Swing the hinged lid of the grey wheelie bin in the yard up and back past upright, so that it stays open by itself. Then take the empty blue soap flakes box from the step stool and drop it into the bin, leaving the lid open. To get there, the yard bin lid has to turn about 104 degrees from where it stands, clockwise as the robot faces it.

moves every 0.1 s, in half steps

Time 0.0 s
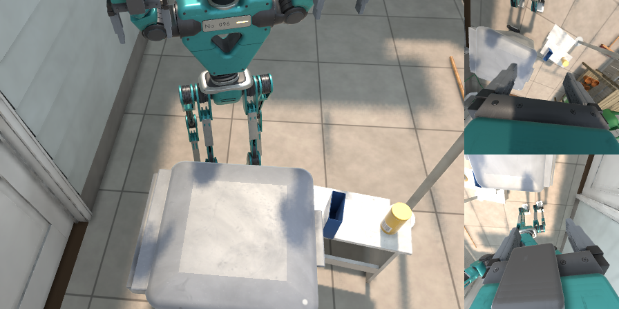C556 R450635424500600500401500484094e417615480 L561635443500600500599500516094e574615507

L500500500500500500460
R502504501 L503508499499494502460
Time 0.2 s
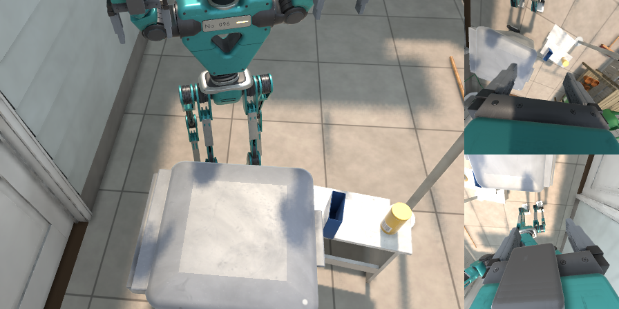C556 R450635424500600500401500484094e417615480 L561635443500600500599500517094e574615507

R506508501497500501500 L507520494496486503460e524508505
R514518502494498504500e487504500 L514544489491470505460e550520511
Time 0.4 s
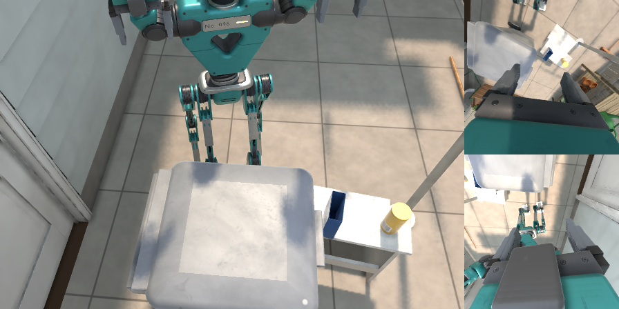C556 R451636425499600498401499483094e416615480 L562638442499600498597502524078e576616507

R522528504491496505500e479508497 L522570482487450509461e574534517
R530538503490496506500e478510496 L526588477486432515500e590550516
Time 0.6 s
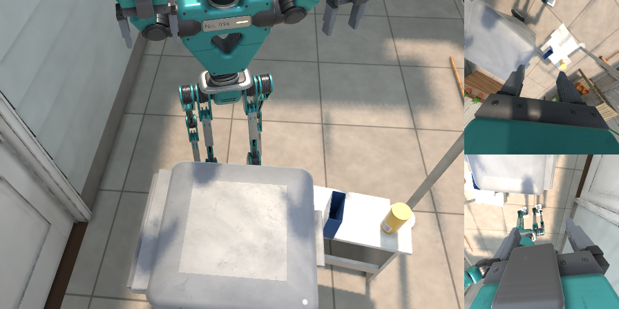C556 R453640425497600495402496482094e414616480 L565647440496600492589507545060e584620509

R534544503485496508500e477510491 L528596474483420521500e600568512
R536548504484496510500e479512488 L526596473483414527500e600584508
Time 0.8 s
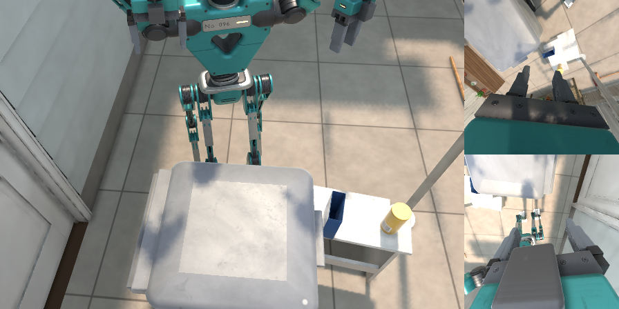C556 R457645425494599489402492481094e412617479 L568658437491598483570518569043e595627510

R535548506484494510500e484514483 L524592474485414531500e593596505
R538548505482494509500e490514480 L522590473488414534500e581604501
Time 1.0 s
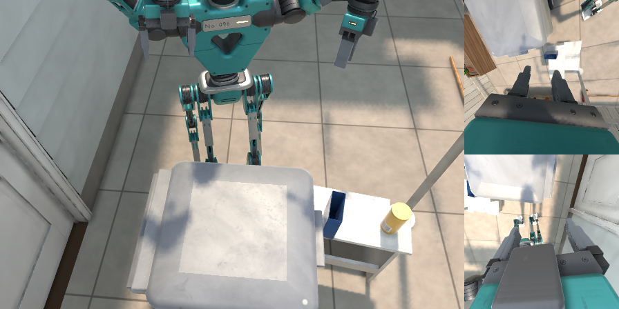C556 R461651426490598482403486479094e410619477 L570668434486596474542529586043e606637511

R536548504482494509500e496514476 L522588473491416538500e567600508
R536548504481494511500e504508478 L522584473493418543500
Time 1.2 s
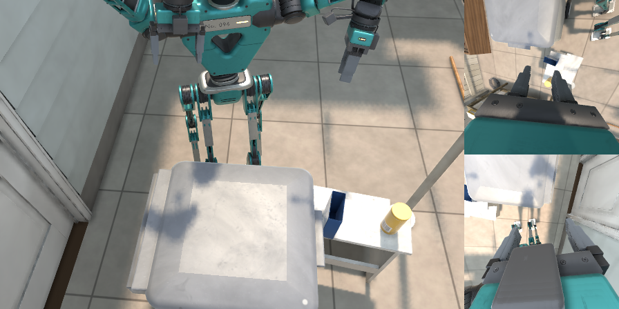C556 R465656426487596475404481478094e410620475 L573678431482592466508536593043e613648512

R536548504481494513500e511506477 L519580474494420546500e541578526
R536546504481494513500e520502481 L518578476496422549500
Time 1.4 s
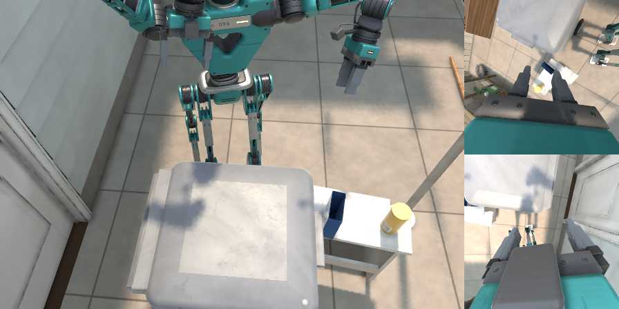C556 R469661427482593467406474478094e411621472 L575687428477588457474537589043e618657514

R536546504481494513500 L519580474499424553500
R538546505481494513500 L517580473500426555500
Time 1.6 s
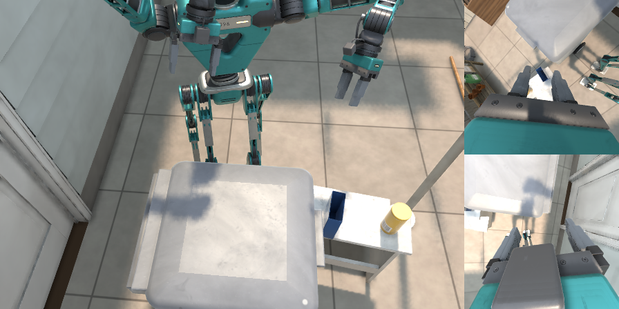C556 R473666427478589460408468478094e414620471 L577696425473582450443528577043e620664518

R536546504481494513500e538496485 L515578474501428558500
R536546504482494514500e543500479 L513578473503432563500
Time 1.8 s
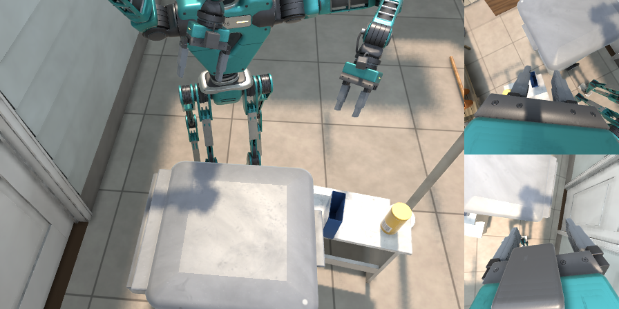C556 R477671428475584453410461479094e418619470 L578704422469576442420512558043e622670521

R536546504482494514500 L512578470504436566500e508554520
R538546505482494514500 L512580470506438567500
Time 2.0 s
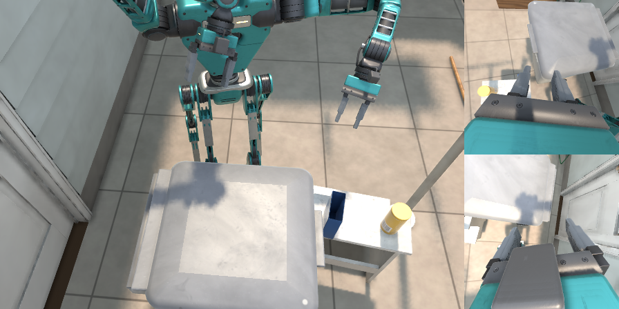C556 R482677428472579446413455480094e424619469 L579713419465568436408489537043e623676523

R537546506482496514500 L512580470508442571500
R535546506482496514500 L509580467509446575500
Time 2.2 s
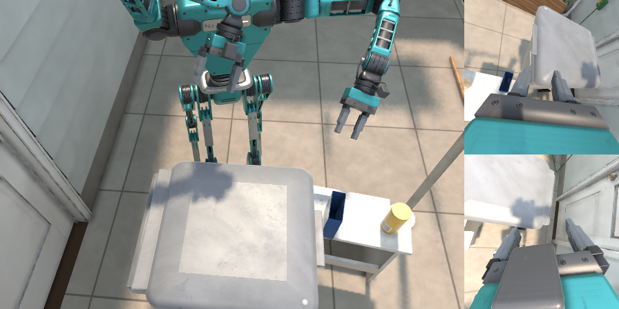C556 R486682429468574441416449482094e431618468 L581722415462561430409462517043e623679524

R536544504482496514500 L507582466510450576500
R531536504486496511500 L506570469508460566500
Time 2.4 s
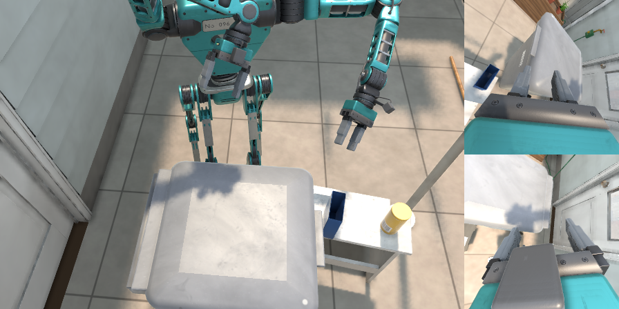C556 R490686429465568435419444484094e440618468 L581731412459552425422437499043e623681522

R522528504489498508500 L505552476506472547500
R516522503493498506500 L501542480507478537500
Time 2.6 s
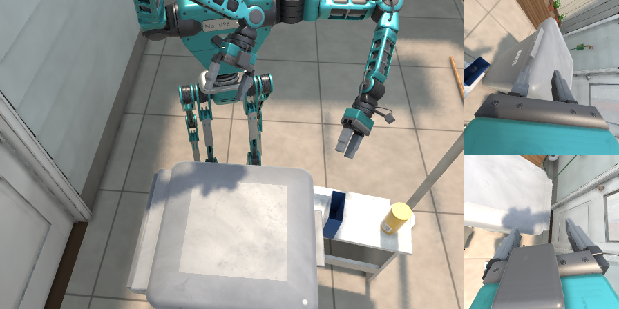C556 R492689430464564433421441486094e446619469 L582736409458547422434426491043e623683519

R514520502493498506500 L500538482506482534500
R516520503493498506500 L501540480505484536500
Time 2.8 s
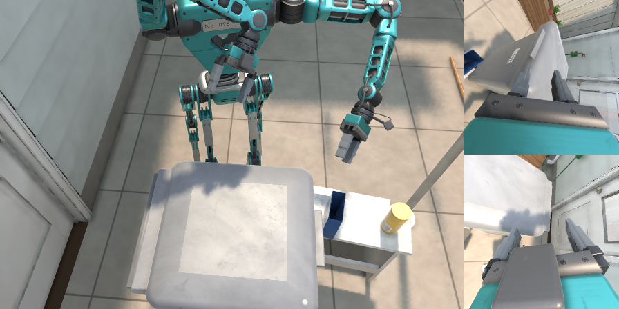C556 R493692430463562431422439487094e450619469 L582740407457543420445418485043e623687517

R516518503495498506500 L498544481507484537500e494550484
R517518501496498505500 L494544480507484537500e492550480
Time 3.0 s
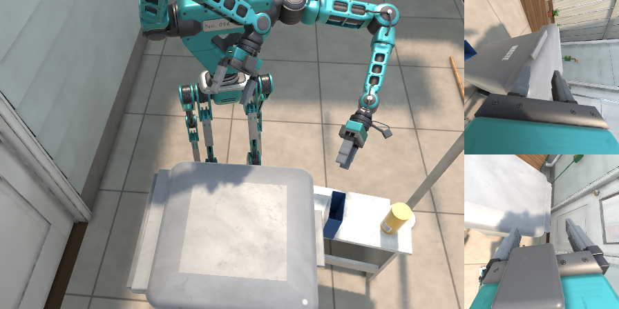C556 R495693430462560429424437487094e453620469 L581745405457539419458412480043e622692515

R515520501494498504500 L495542478505486536500e489556486
R516520503494500504500 L496544480507486537500e486558487
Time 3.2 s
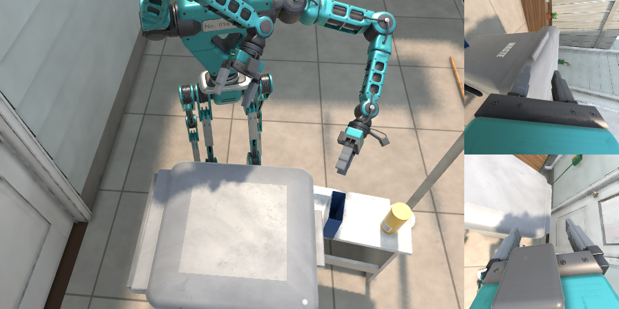C556 R497696431462557428425435488094e457621469 L581750403456535417472407476043e621698513

R518520504495500506500 L494548475506486538500e483558481
R520524505495498506500e537524487 L487556467505486540500
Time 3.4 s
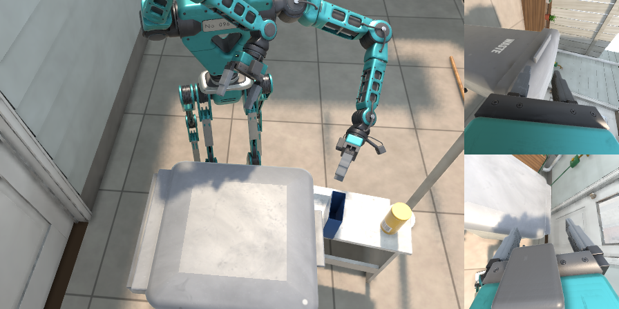C556 R498697431461555427426434490094e461623469 L580754401455531416483405473043e619705511

R519522502493498506500e529524481 L485552471506490529500
R513516502 L488536479503496512500
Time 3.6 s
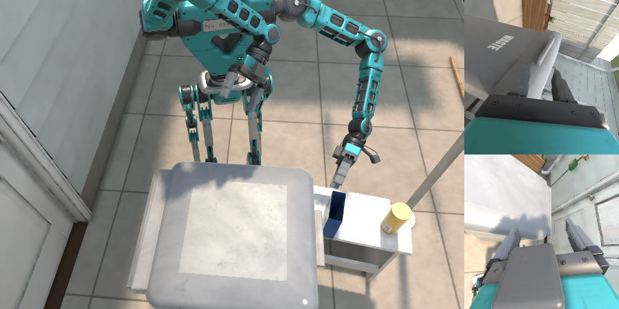C556 R501700431460553425427432491094e465625467 L579760397455528415496404471043e616711508

R505508503 L494516488
hold
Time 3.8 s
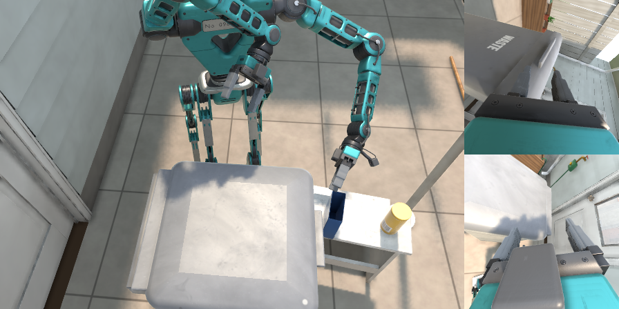C556 R501701432460552425428432491094e466626467 L578762396455527415497404471043e615713507

R500500500
hold
L500500500500500500497
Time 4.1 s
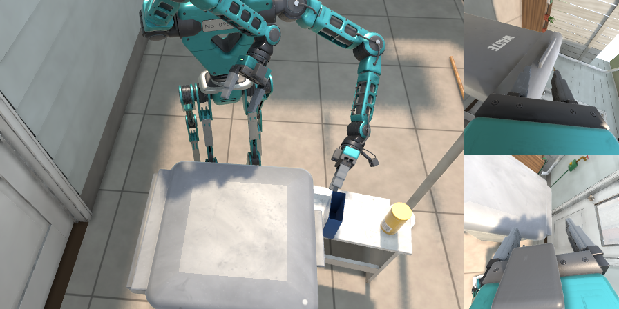C556 R501701432460552425428432491094e466626467 L578762396455527415497404471043e615713507

L494502493
L489506481
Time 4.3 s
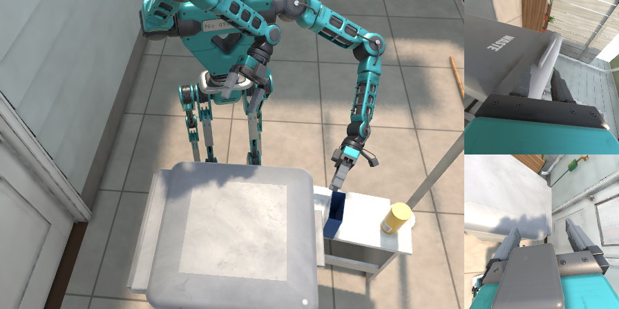C556 R501701432460552425428432491094e466626467 L577762395455527415497404471040e615714506

L479510461
L468516441500500500494
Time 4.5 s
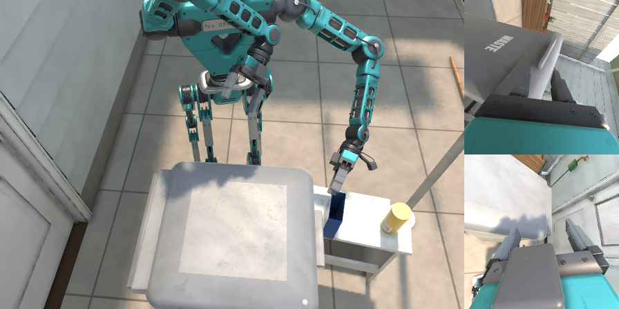C556 R501701432460552425428432491094e466626467 L575764391455527415497404471040e613715502

R499500497 L464520432
L465520434
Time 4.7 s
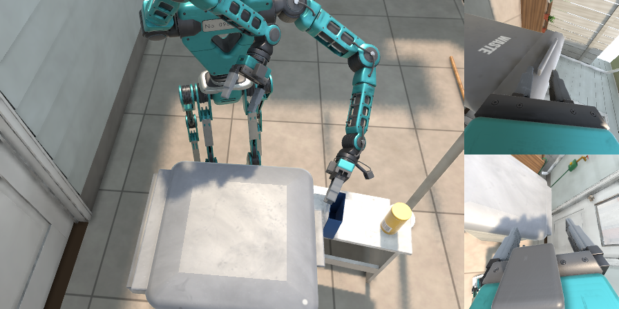C556 R501701431460552425428432491094e466626467 L571766383455527415497404471034e609718495

R500498500 L468518442
L471516449
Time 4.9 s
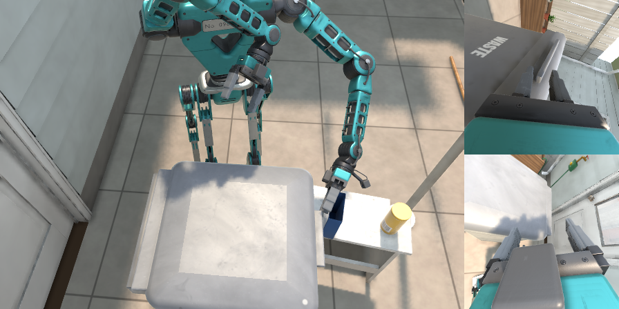C556 R501701431460552425428432491094e466626467 L568768377455527415497404471034e604720488

L479512461
R498500499 L486508473
